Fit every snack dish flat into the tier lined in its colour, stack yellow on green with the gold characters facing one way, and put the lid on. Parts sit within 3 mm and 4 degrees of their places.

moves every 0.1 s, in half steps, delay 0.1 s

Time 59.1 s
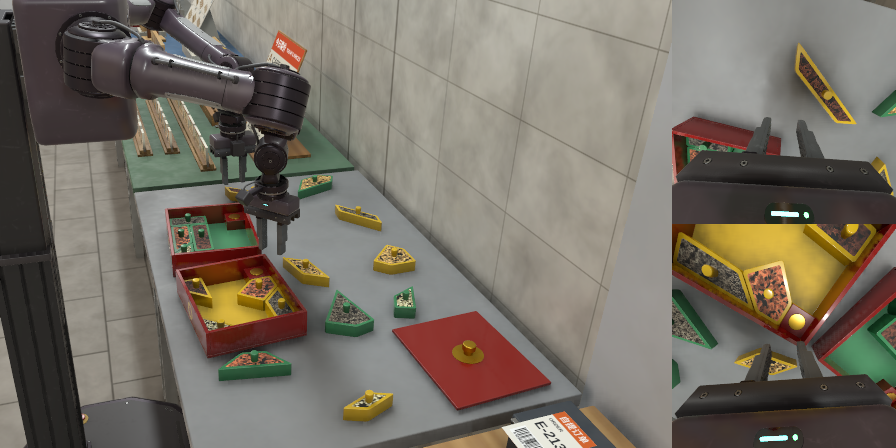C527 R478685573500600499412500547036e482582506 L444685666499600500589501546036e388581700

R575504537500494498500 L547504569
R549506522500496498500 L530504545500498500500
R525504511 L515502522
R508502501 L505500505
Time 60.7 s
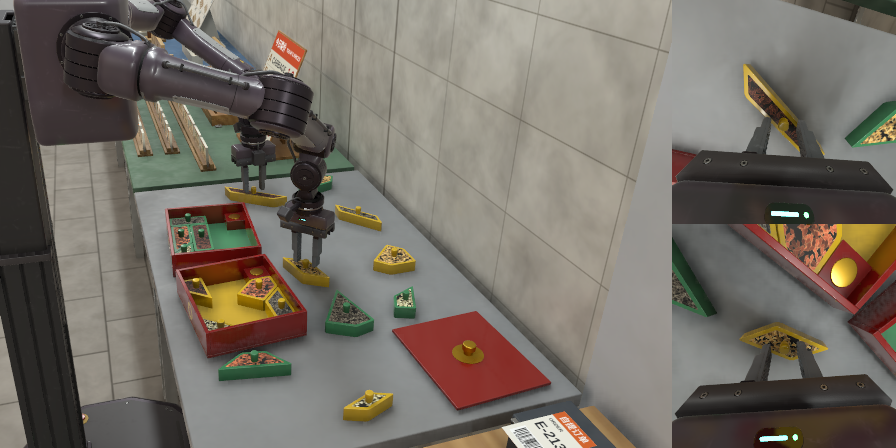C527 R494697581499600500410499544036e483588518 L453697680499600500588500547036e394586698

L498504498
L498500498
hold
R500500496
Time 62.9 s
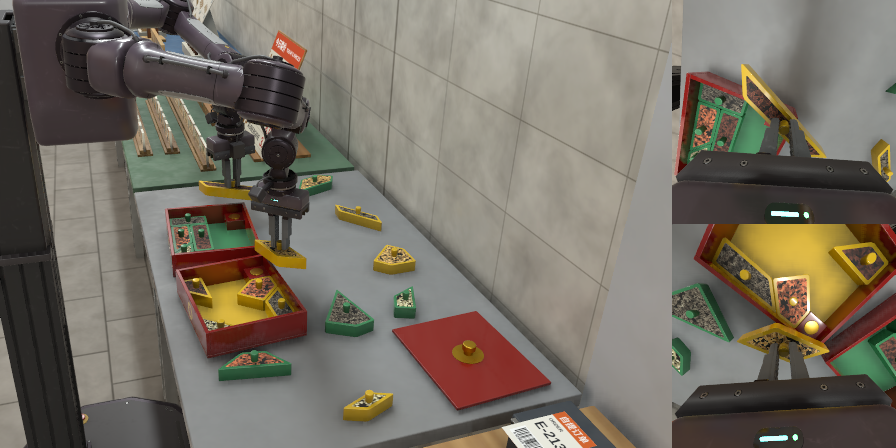C527 R479678563500600501407500535014e480577498 L443678641500600501581499558014e400583696

R460502450498494500500 L471500389498490500500e590492445
R458502451498494500500 L471500391498488500500e589494437
R458500453500494500500 L469502393500488500500e590498425
R458502453500494502500 L469504395500490500500e584504413
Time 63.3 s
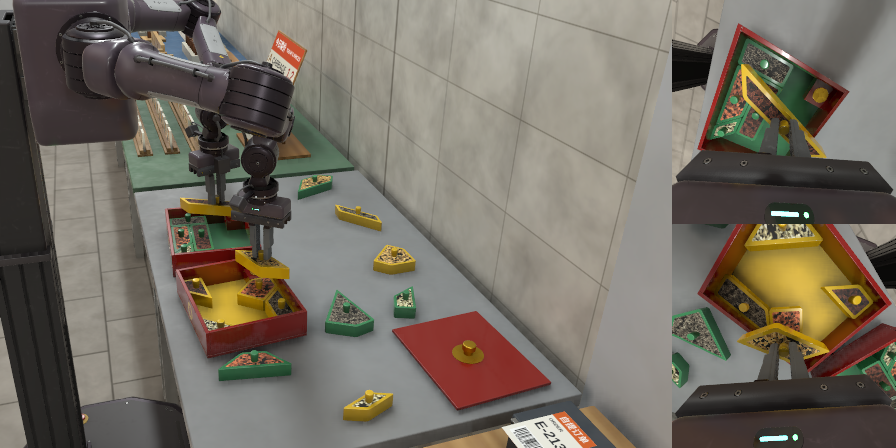C527 R470679552500600500405500531014e476577488 L437679617500600501576499565014e419583685

R465504458500494502500 L473504407500492500500e570502415
R470504465500494500500 L477504422498492500500e553496423
R479504478 L484504450498494500500e532496450
R487504491 L491502475e515502472
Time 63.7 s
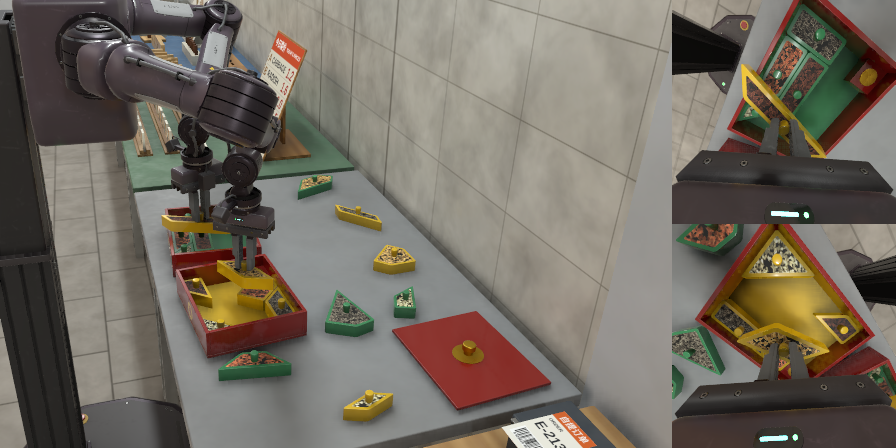C527 R463680544500600500404500527014e471577479 L432680597500600501572499569014e435583666

R494500499 L495502493
hold
hold
hold
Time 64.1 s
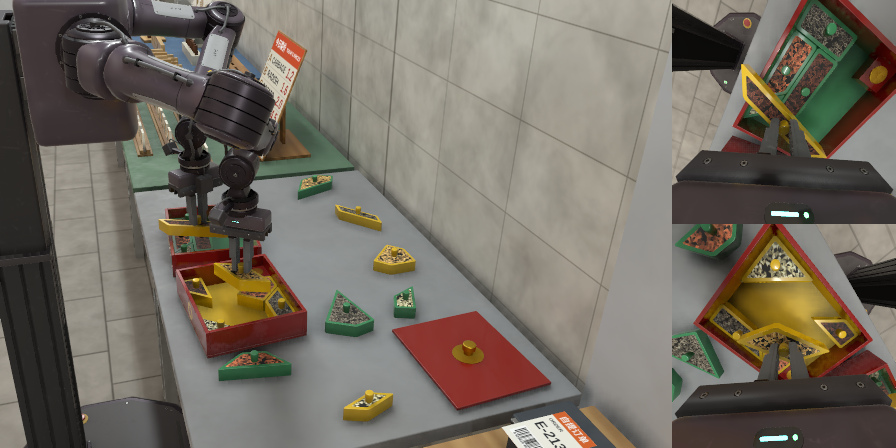C527 R463680543500600500404500527014e470577477 L431681596500600500572500570014e437583662

hold
B501494495
B504484485
R500500498 B507472475
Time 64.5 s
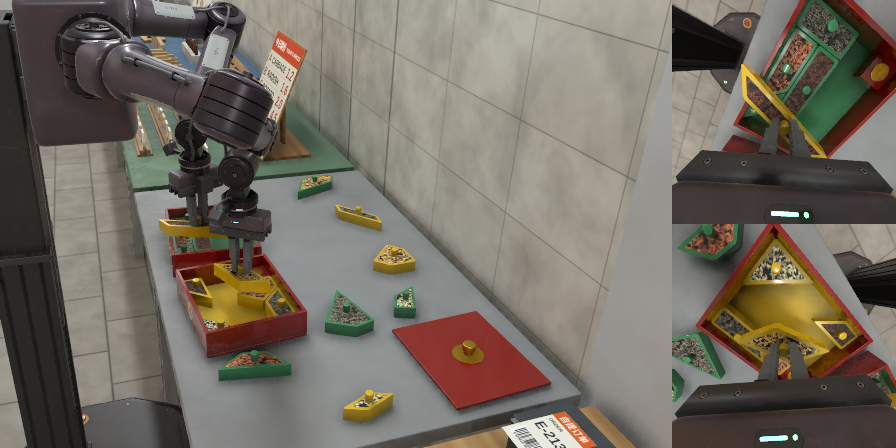C527 R463680541500600500404500528014e470577476 L432681594500600500573500569014e438583661

B509462467
B510454461
B510449455
B511446452
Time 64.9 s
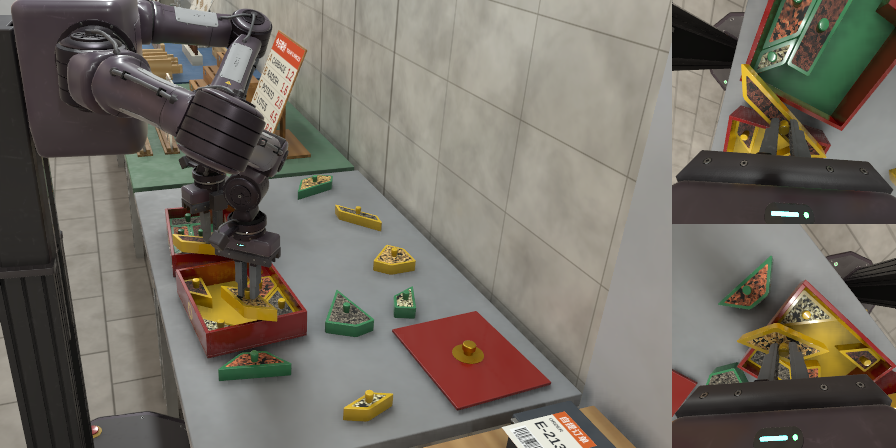C527 R469680515499600500408499538014e469577453 L445681571500600500580500561014e455583641

B511447453
B510449455
B509454459
B508461465
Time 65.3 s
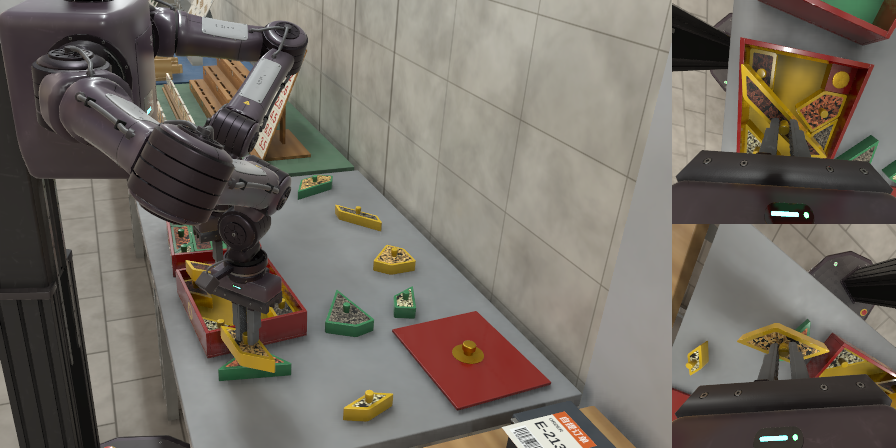C527 R472680481500600500414499551014e463577420 L456681540500600500587500549014e477583607

B507470473
B505481482
B502492492
hold
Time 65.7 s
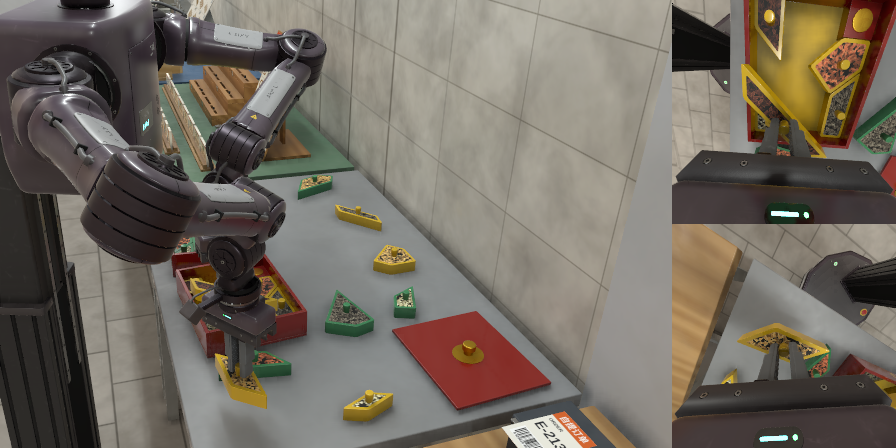C527 R472680464500600501418499557014e457577401 L460681524500600501591500542014e487583587

hold
hold
hold
hold
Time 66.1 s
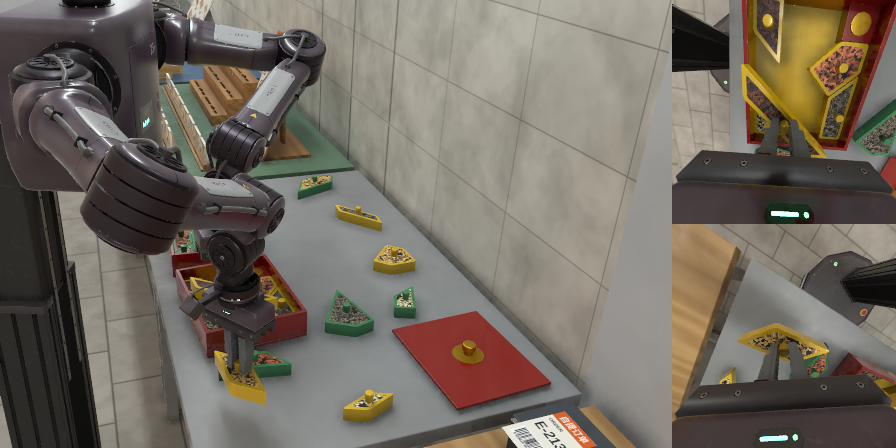C527 R471680465500600500418500557014e457577401 L459681525500600500591500542014e487583586

hold
hold
hold
L499498506
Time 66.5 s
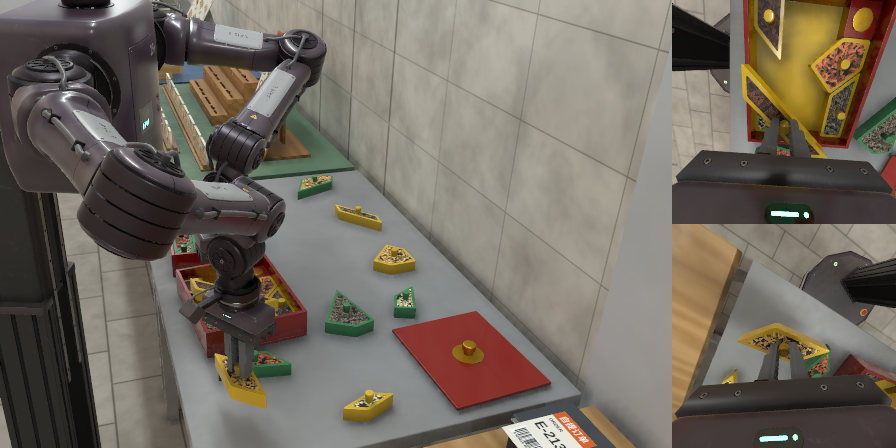C527 R472680464500600500418499557014e457577400 L459681524500600500591500542014e487583586

R498498500 L499498508
L499502508498500500500
L499504506
L498506504
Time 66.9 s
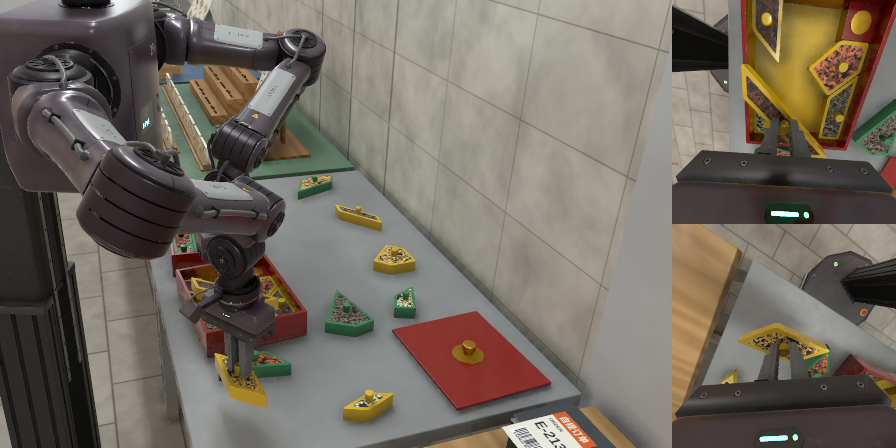C527 R472680464500600500418500557014e457577400 L460681526500600499591500542014e487583587

L498508504
L498512504
L498516502
L496520500
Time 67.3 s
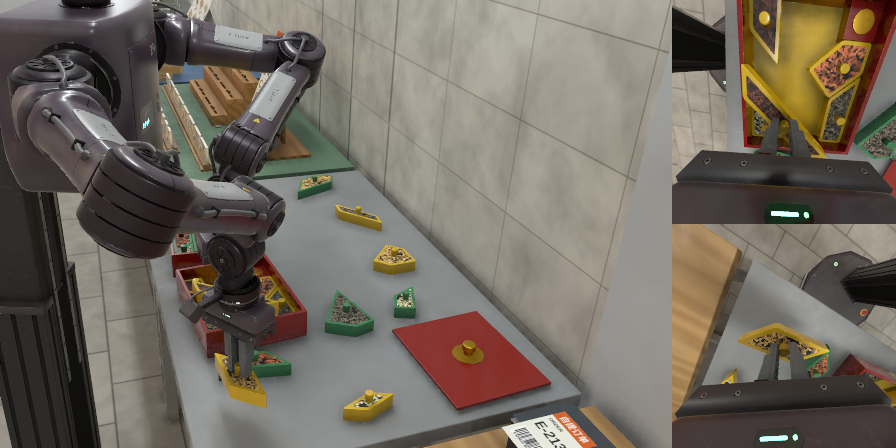C527 R472680464500600500418500557014e457577400 L460684526500600500591500542014e487584588

L496520500
L498520502
L498520502
L498520500
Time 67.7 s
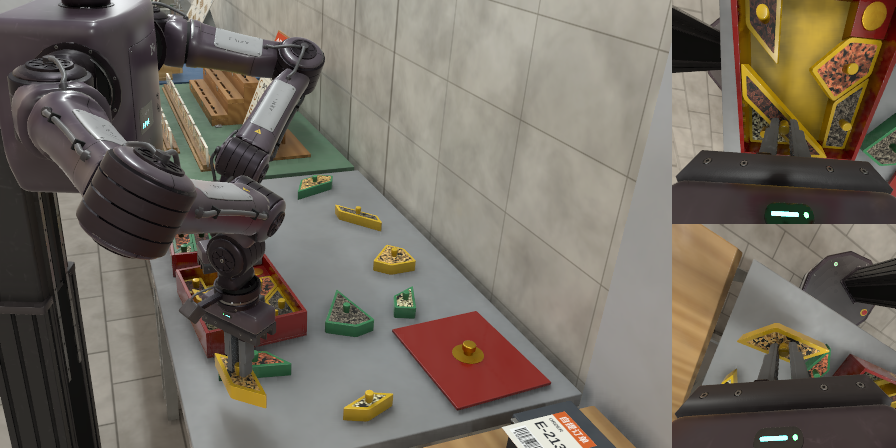C527 R472680464500600500418500557014e457577400 L460689526500600500591500542014e486588588

L498520498
L496520498
L498518498
L498516498
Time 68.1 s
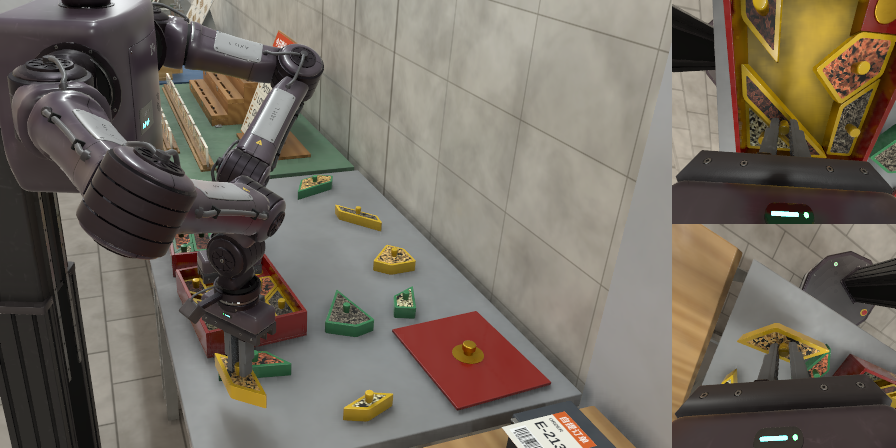C527 R472680464500600500418500557014e457577400 L459694525500600500591500542014e486591587

L498512500500500500510
L498506502500500500508
hold
hold
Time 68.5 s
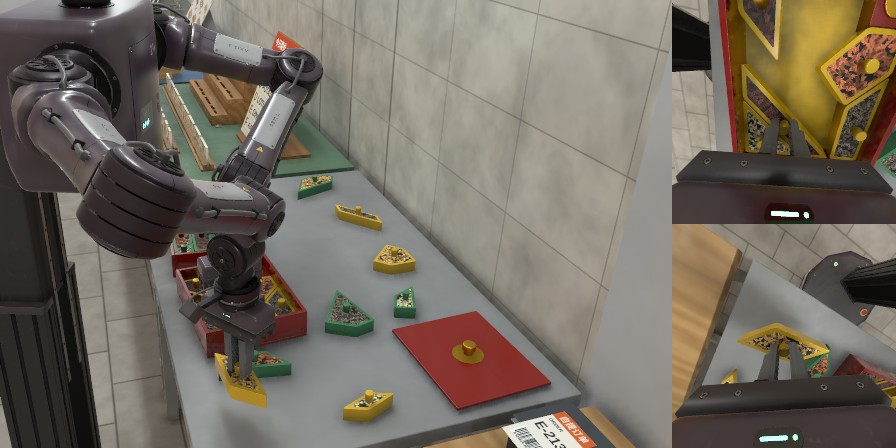C527 R472680464500600500418500557014e457577400 L460696525500600500591500542015e485593586

hold
hold
L498496502
L498482502
L498466502e506474501
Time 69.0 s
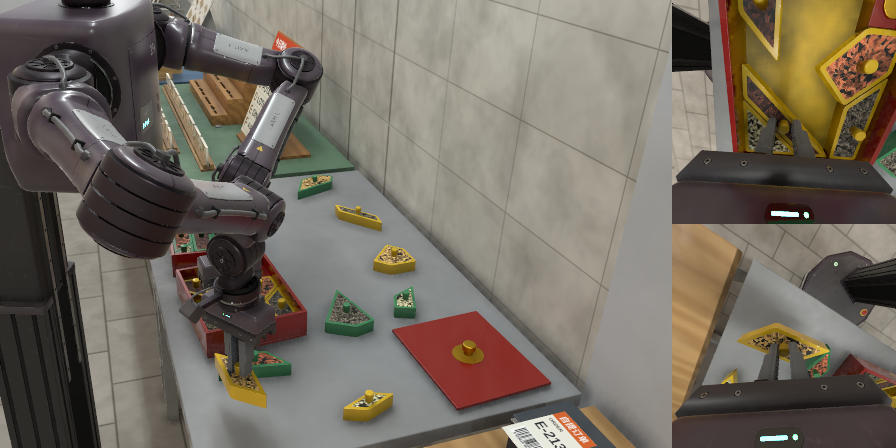C527 R472680464500600500418500557014e457577400 L460695525500600500591500542022e485592586

R499496506 L503454506500502500500
R497494512 L509452511500502500514
R497494529 L530468531500506500500
R498494547 L552486550500510500500
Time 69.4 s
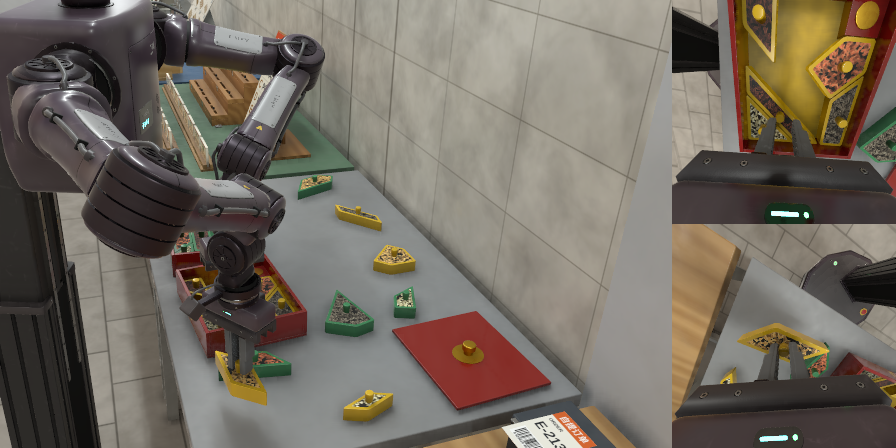C527 R472680466500600500418500557014e458577401 L462686527500600500591500541022e486586588

R497492563 L572494566500512500500
R499492573 L583496575500512500500
R497494573 L586496576500514500500e476464565
R496496571e554506568 L586496576500514500500e473464558
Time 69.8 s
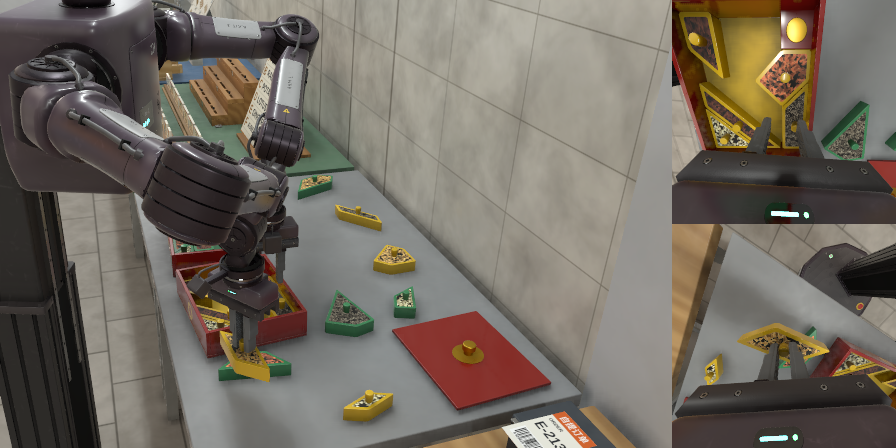C527 R472679480500600500418500557014e469579411 L479685542500600500595501532036e482579604

R496496571 L585496574500514498500e474476551
R496496571 L584496577500514498500e478480539
R496498571 L584498577500514500500
R496498571e534500579 L587498574500514500500e487498524
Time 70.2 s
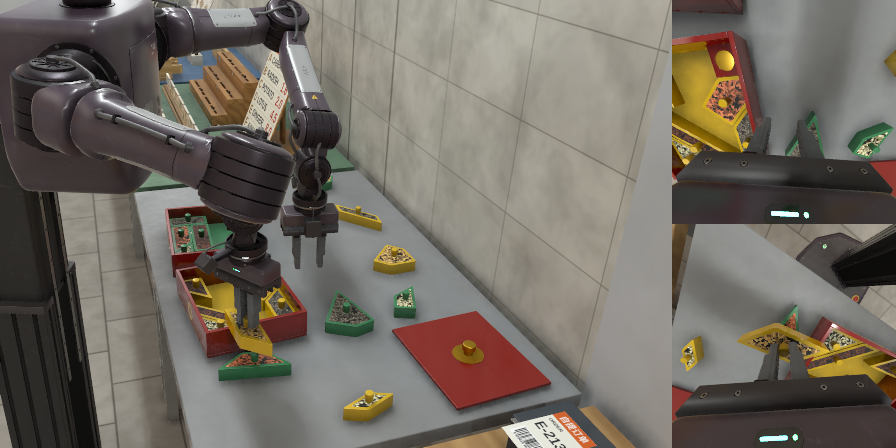C527 R471678496500600500418500557014e480581427 L498684558500600499598500522036e477573615

R496498571e532486583 L587500574502514498500e488510518
R498500571e525490578 L583500575502514498500e499506506
R498500569 L583500575500514500500
R496500569 L585500574500514500500
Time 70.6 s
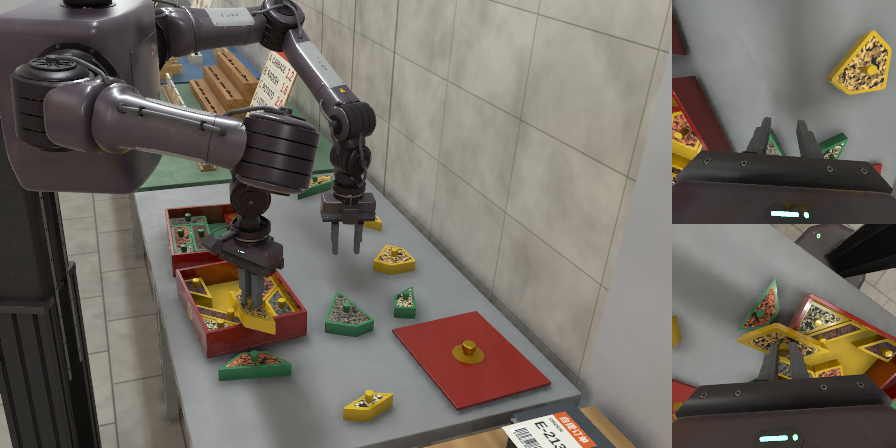C527 R471678512500600500418500557014e487580444 L518684575500600499599500511036e474573619

R496502569e509504571 L585502572502514498500
R498502567e507486578 L583502569502514498500e520522467
R497502559e502488566 L574502562500512498500
R498502549e498500551 L559502551500510498500
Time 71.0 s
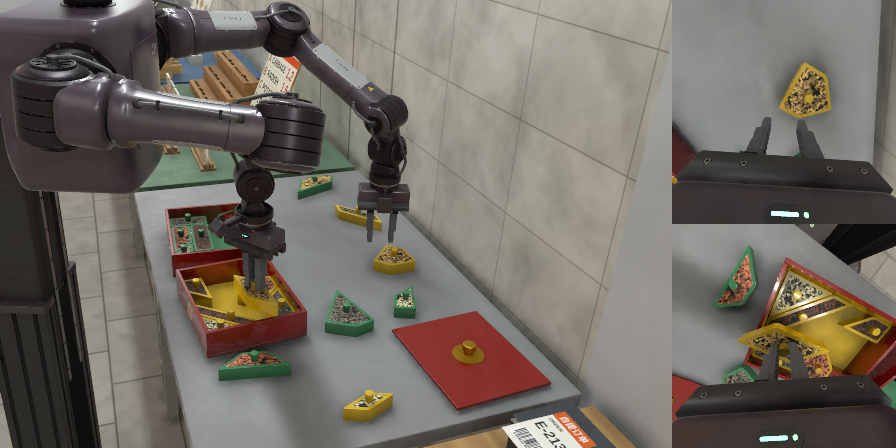C527 R471679527500600500418500557014e489580461 L537685591500600499600500500036e477575615

R498504531 L538502534502508498500
R498502514 L520500516
L507498505
hold
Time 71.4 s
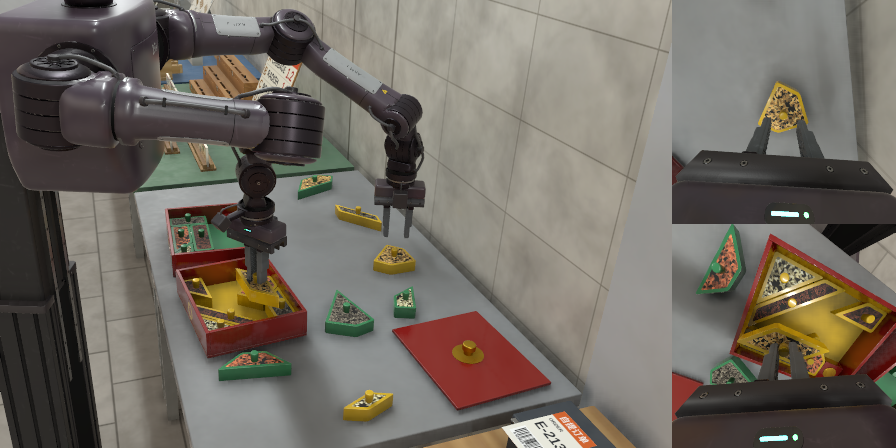C527 R471680534500600500418500557014e488581469 L545686598500600499600500496036e480578610

hold
L496498498500500500500
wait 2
L498498498
hold
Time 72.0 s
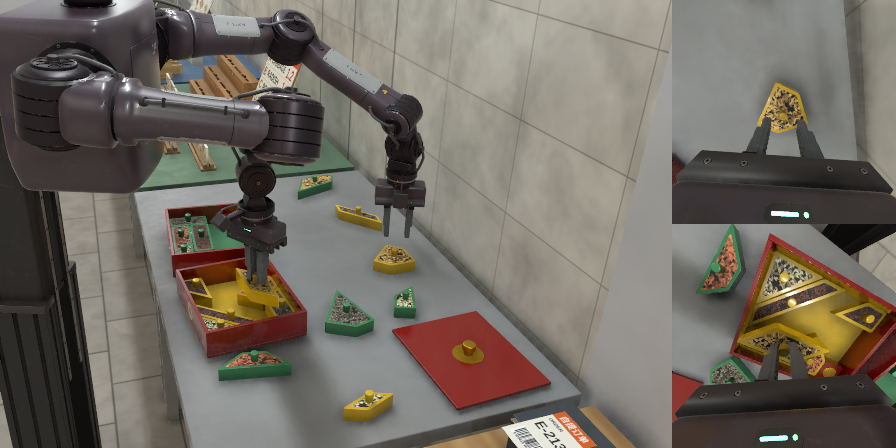C527 R471680534500600500418500557014e488581469 L545686598500600499600500496036e480578609

R498498496 L496498498
hold
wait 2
R496502498500502498500 L498502496
R496504498 L496508497
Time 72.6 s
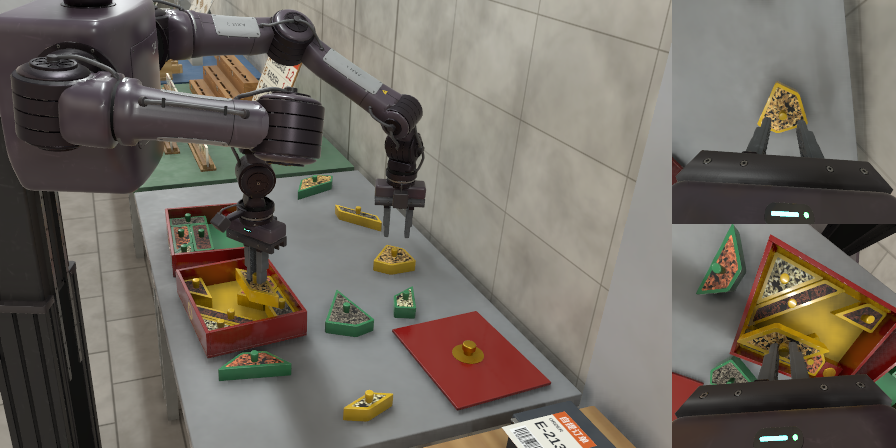C527 R471680534500600500418500557014e488581469 L545686598500600499600500496036e480578609

R496510498 L496510497
R496514498 L496510497502500500500
R496516498 L496512497
R498516498500498500500 L496516497
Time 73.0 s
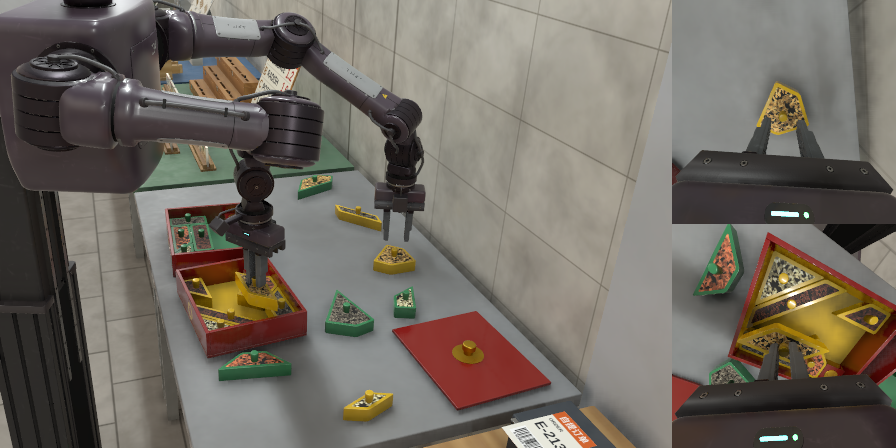C527 R471683534501600500418501558014e488582470 L545689598500600500600500496036e480580608

R498518498 L496518497e506528485
R498520498500500500500 L498518496500500500500e504530483
R498520498 L496516497
R500520498 L496514497
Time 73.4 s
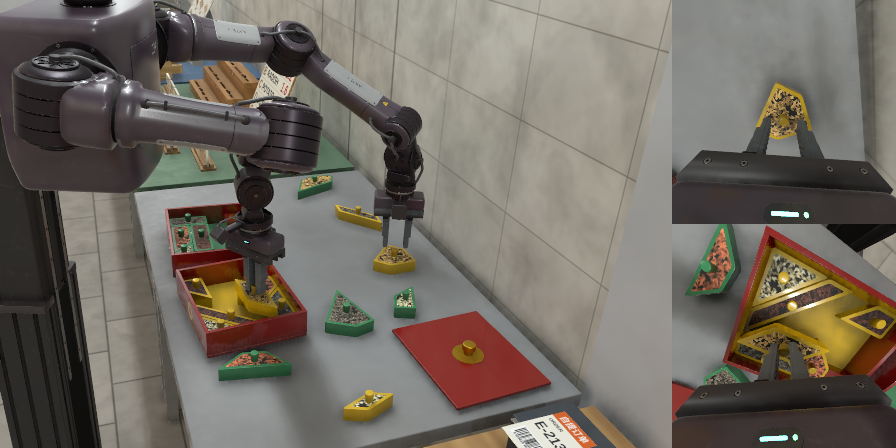C527 R471687534500600500418500557014e488585471 L544693598500600500600500496036e481584607

R500520498 L496512498
R500520496500502500500 L498512498
R502520496 L498508498
R502518496 L496504498
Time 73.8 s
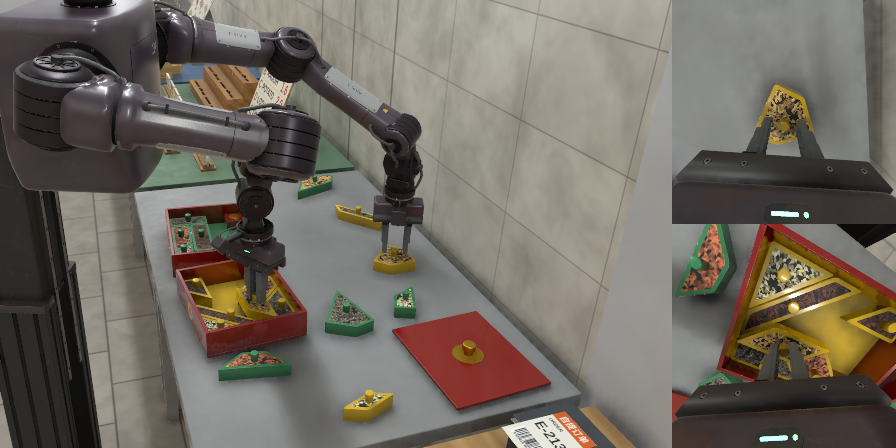C527 R471692533500600499418501558014e487588471 L544697598500600500600500496036e481586605

R500516498 L496502498
R498512498 L496502498
hold
R498500498
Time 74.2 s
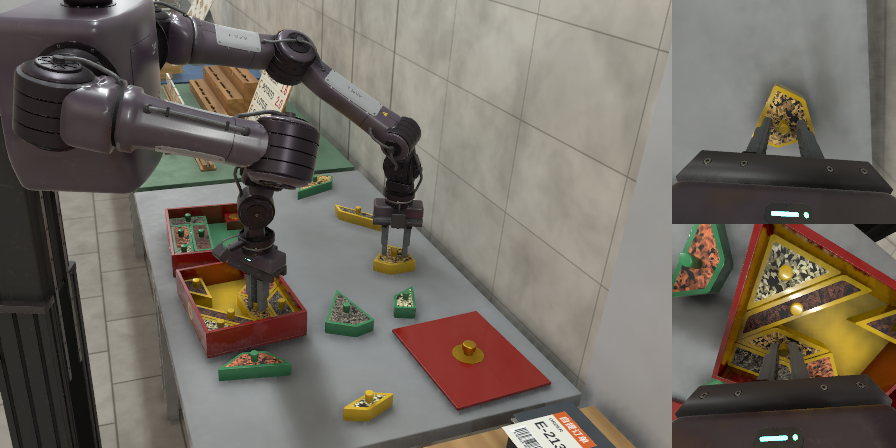C527 R471696533500600499419501558014e487590471 L544698598500600500600500496036e481587605

L498498498
hold
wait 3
L496496498
L494496497
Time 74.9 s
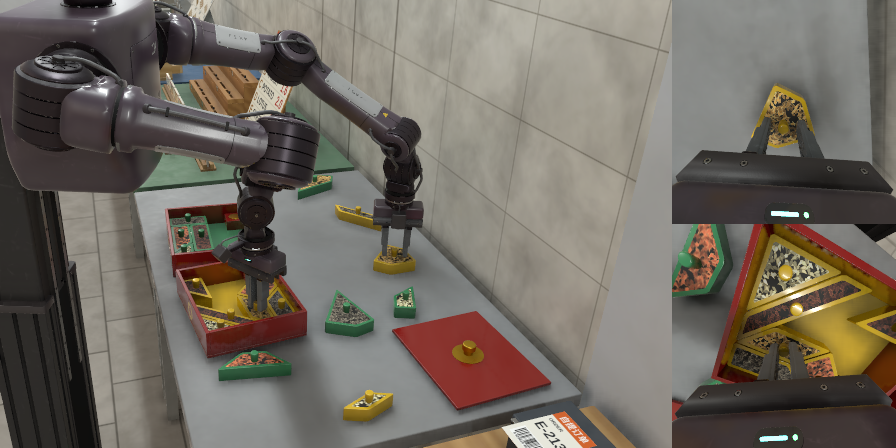C527 R471696533500600499419501558014e487590471 L544698598500600500600500495036e481587605

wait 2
L498496498
hold
R498500498500500500510 L498498498500500500464
R498500498500500500508 L496498498
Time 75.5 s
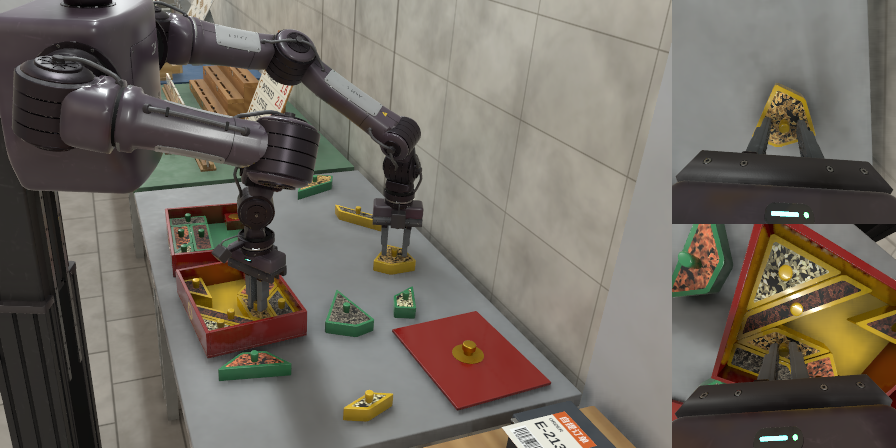C527 R471696533500600499419501558014e487590471 L544698597500600500600500496036e481587605

hold
hold
hold
hold
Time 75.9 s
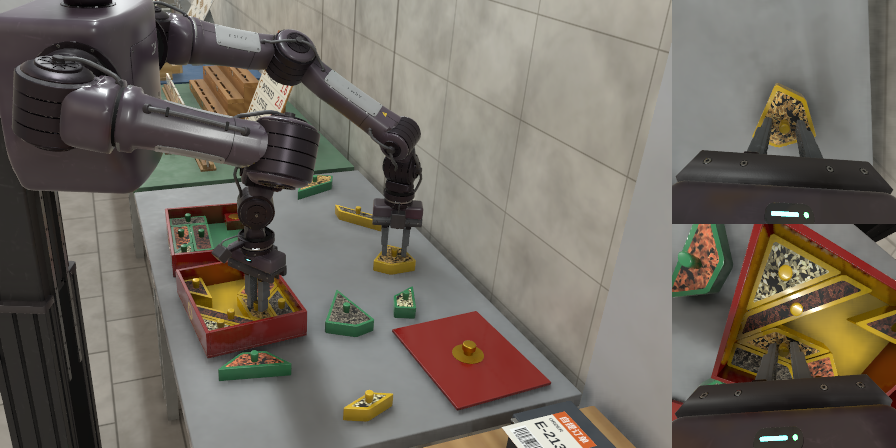C527 R471696533500600499419501558022e487590471 L544698598500600500600500496027e481587605

hold
hold
R498490498 L498488498
R498474498 L498476498
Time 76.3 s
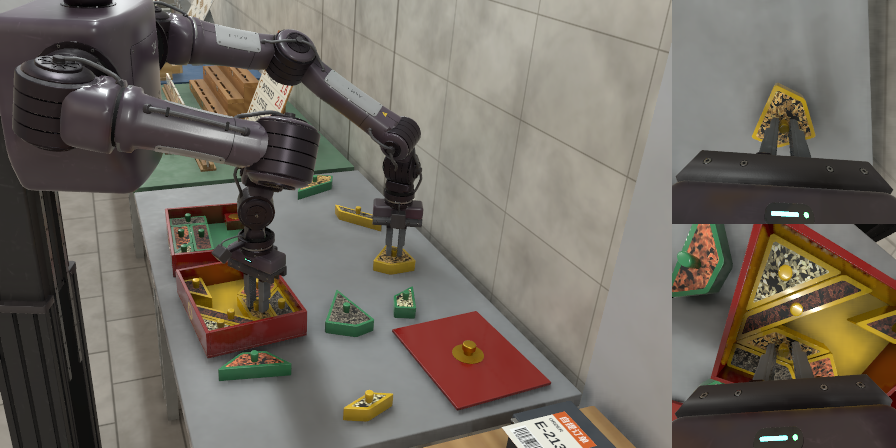C527 R471696533500600499419500558022e487590471 L544698598500600500600500496014e481587605

R498460498e506474497 L496456498
R498454496e506470497 L496436498
R501460492500498500514 L489426495500502500500
R508478485500494500500 L475428489500504500500
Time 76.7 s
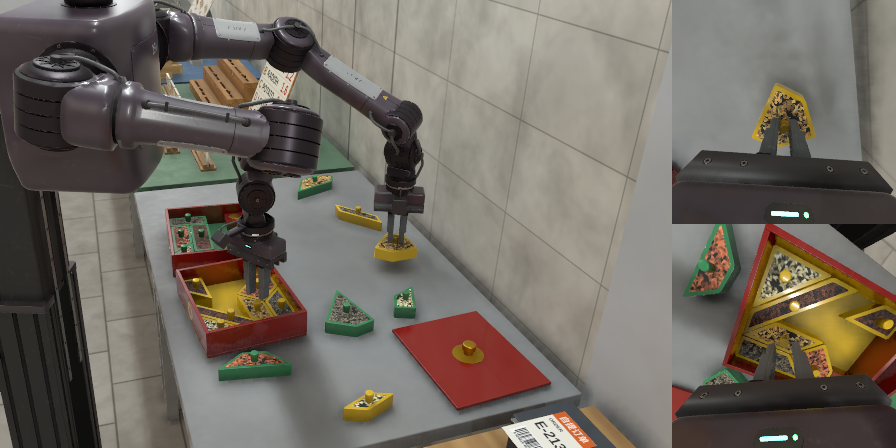C527 R471687533500600499418501558022e488585470 L544687597500600500600500495014e480581609

R524490467500488500500 L451446478500510502500
R544492444500478500500 L421472465500518502500
R556494429500470500500 L398490456500524500500
R561494420500468500500e500464432 L385492451500526500500e461484547
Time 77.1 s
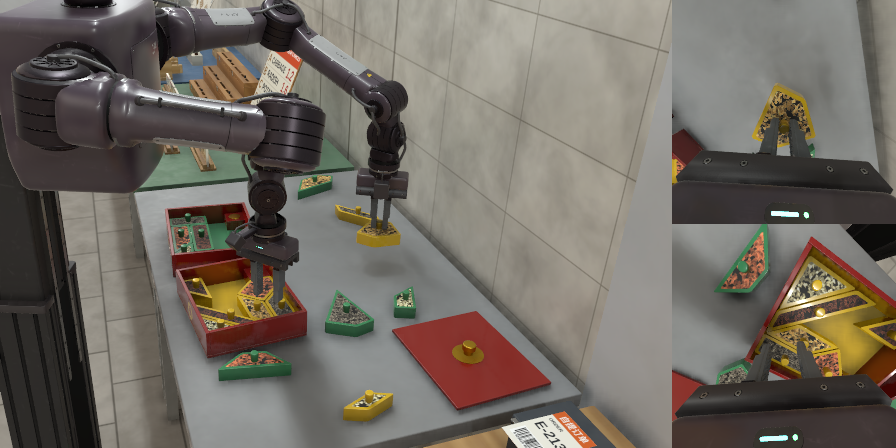C527 R479685524500600499412501547036e489581463 L531678592500600500599500485014e474573619

R565494420500466500500e496464434 L379494448500526500500e468486534
R567496417500466500500e492470436 L379496448500528502500
R565498418500466500500e489470439 L381498448500528502500
R567498417500466498500e488472451 L381498448498528502500
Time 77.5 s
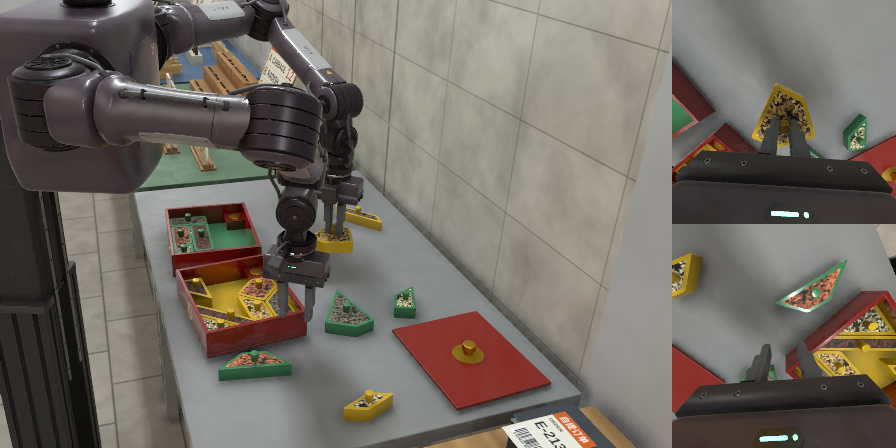C527 R493684506500600499403500523036e488573447 L505677581500600501594500465014e465570629

R567498419500466498500e484488448 L379500450498528502500e489510511
R565500420500466500500e482504448 L379500450500526500500e498516504
R565502418500466500500e485500458 L379500450500526500500e509516493
R567500419500466500500e486498465 L383500448500528500500e524512481
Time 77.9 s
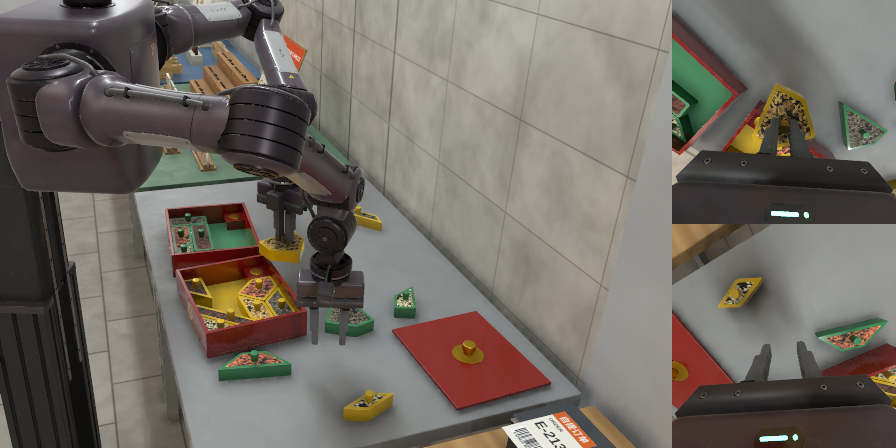C527 R509684489500600500400500497036e484570435 L479678570501600500584500446014e462571632

R559504424500468500500e488512471 L392504453500526502500e531524472
R552504433500472500500e492510481 L404504459500522502500e527540473
R538504451500478498500e495510491 L428504470500516502500e521538477
R523504471500488498500e497514492 L456504483498510500500
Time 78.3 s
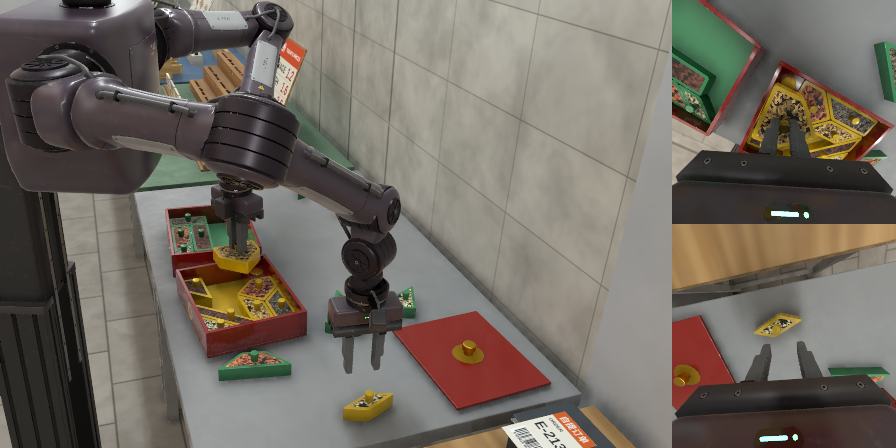C527 R522685473500600500403500474036e481571428 L457679560500600501573501432014e467577627

R509502487498494500500e502512502 L477502493
L490500497
R500498502500500498500
hold
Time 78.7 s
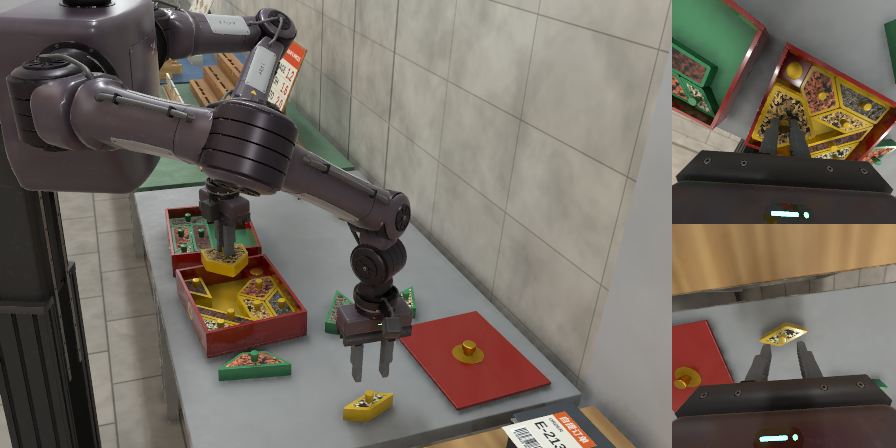C527 R524686470500600500405500470036e481572427 L452679559500600500571500429014e469580625

hold
hold
hold
R498498502 L500502500
hold
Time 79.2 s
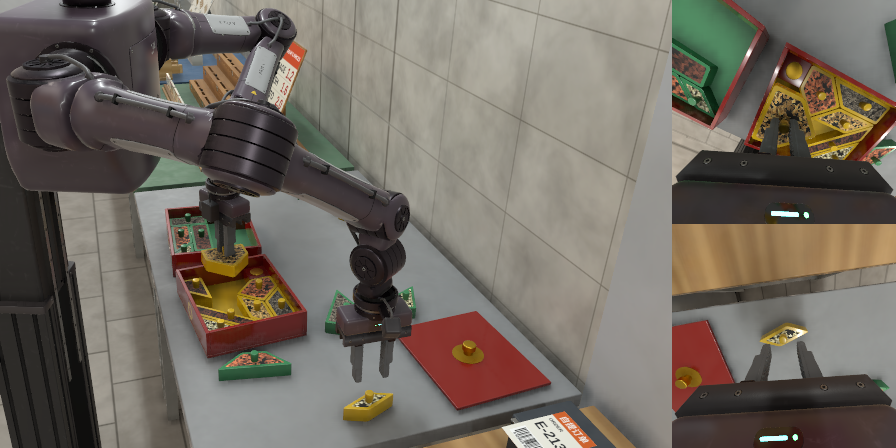C527 R524686470501600500405501470036e480573427 L453679559500600500571500430014e469580625

hold
L498498500
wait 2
R496504500 L498502500502500500500
R498508502 L498506498
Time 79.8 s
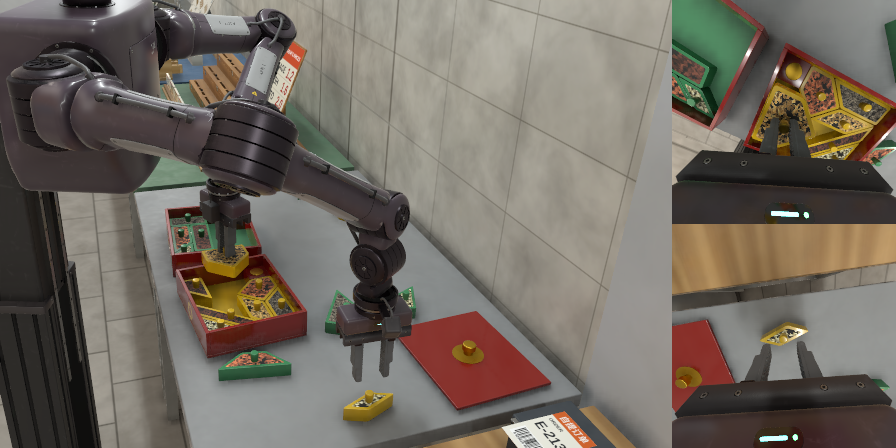C527 R524686471501600500405501470036e481573427 L453680559500600500571500430014e469580625

R498512502500500502500 L498510498
R498512502 L498514500500498498500
R498514502 L498518500
R498518500 L496518500500500500500
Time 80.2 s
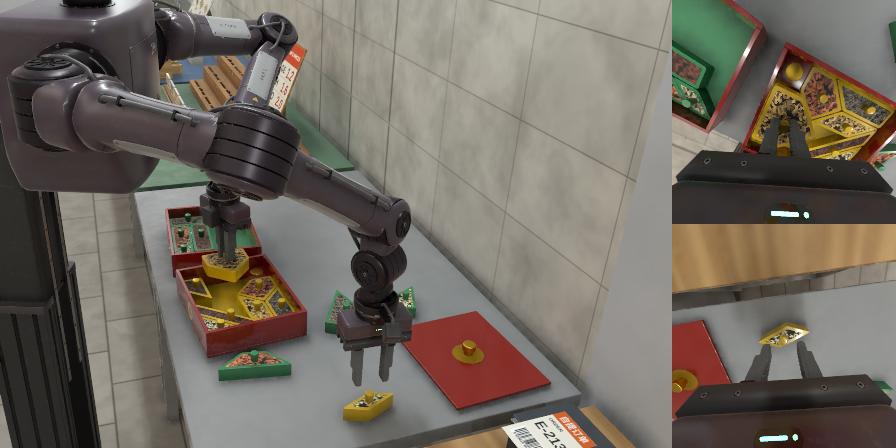C527 R524689471500600500405500470036e481574429 L453683559500600500571500430014e470582624

R498520500 L496520500
R498520500 L498520500
R498518500 L498518500
R498516500 L498518500
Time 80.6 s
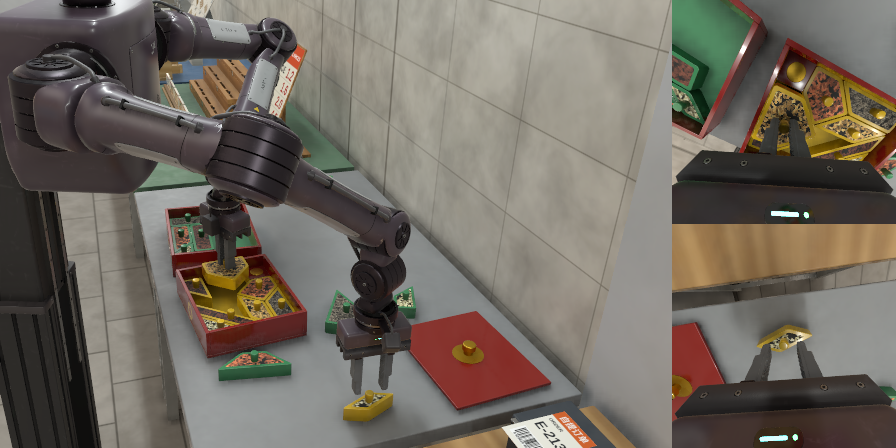C527 R524694471500600500405500470036e482577430 L453688559500600501571500430014e469585623

R498514500 L498520500
R498512500 L498520500
R498510498 L498520500
R496508498 L498520500e494516503
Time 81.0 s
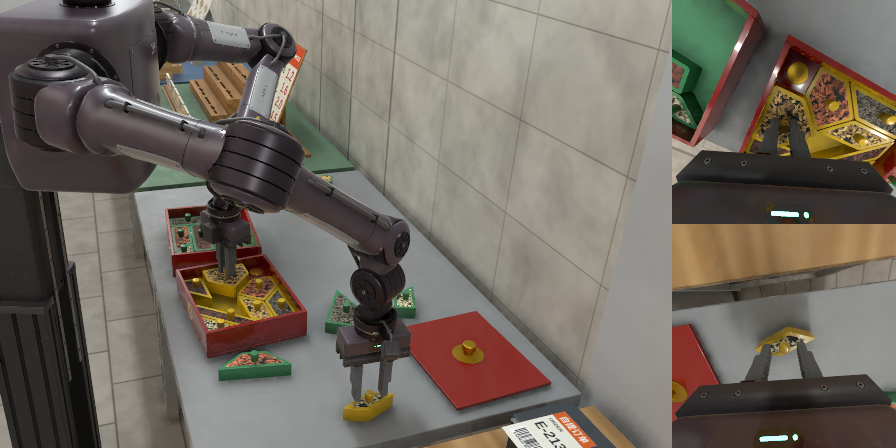C527 R524697471500600500405500470036e482580431 L453692559500600500571500430014e469588623

R496506500 L498516500e489520505
R498504500500500500464 L498512500500500500510e491516505
L498506500500500500508e494508503
hold
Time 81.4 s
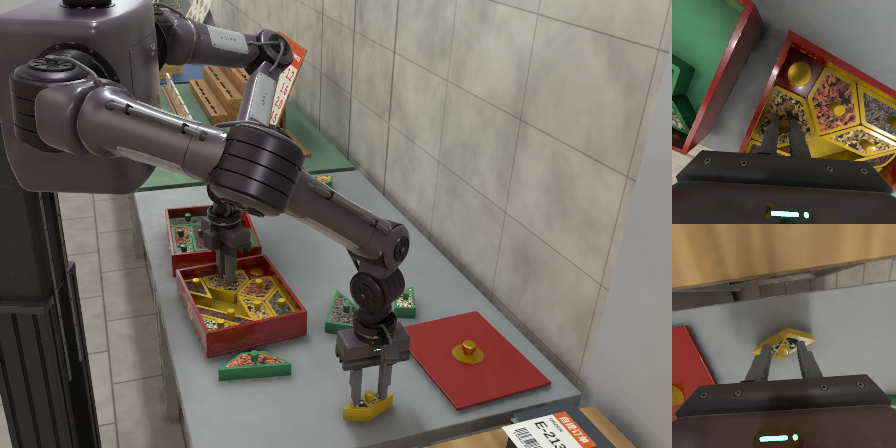C527 R524698471500600500405500470036e482581432 L453696559500600501571501430014e467591624

hold
hold
hold
R498496500 L498496500
R498484500 L498482500
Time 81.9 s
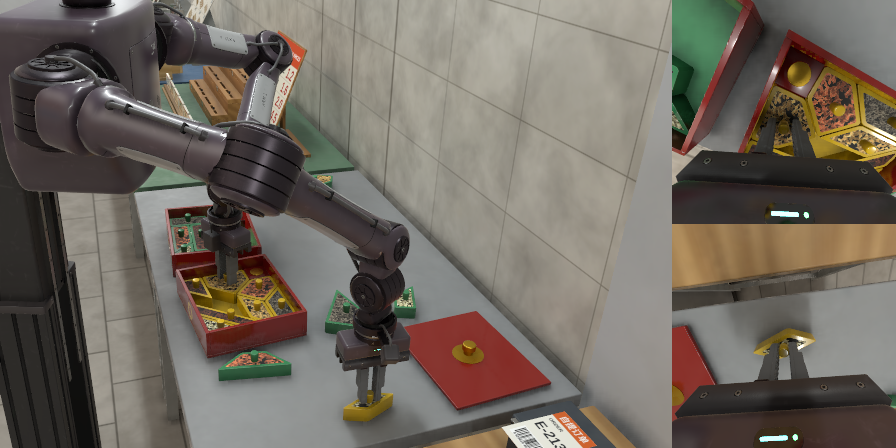C527 R524698471500600500405500470013e482581432 L453696559500600501571500430022e467592624

R498468500 L498466500
R498448498 L498456500
R496432498e496460486 L500454498500500500514
R496432498e495460489 L512468497
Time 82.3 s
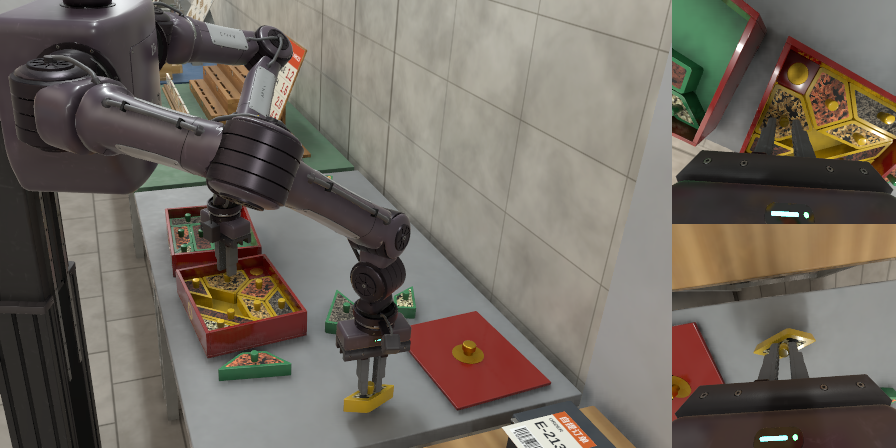C527 R524692471500600500405500470013e481577429 L453690559500600500571500430022e467589625

R498442498e495470491 L530486496
R498468500e500482502 L562494495500502500500
R500490500e503494506 L592494493500504500500
L612494491500504500500
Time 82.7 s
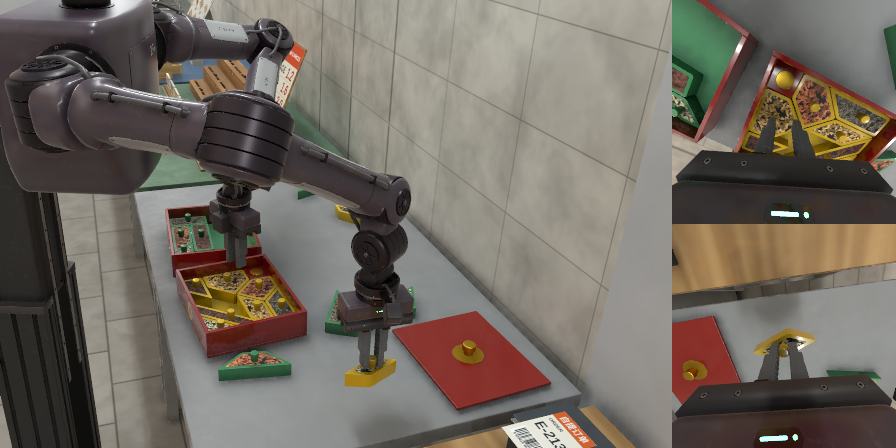C527 R524680471500600500405500470013e480570427 L460685558500600500571500430029e468585625

L616494490500504500500
L618494490500504498500e528480466
L618496490500504498500
R496498500 L620498490500504500500
